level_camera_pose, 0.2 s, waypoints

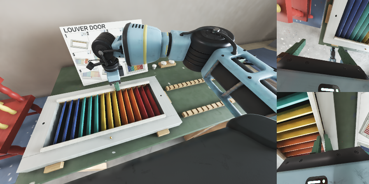R -108 353 324, 2 100 1, -26 0 96, 12. L -396 230 30, 0 100 0, 96 0 28, 110. Base. Camera 1259, 0 77 63, 100 0 0
R473588331502600501474500596012 L401558257500600500596500528110 B500500500

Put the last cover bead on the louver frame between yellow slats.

R473588331502600501473500596000
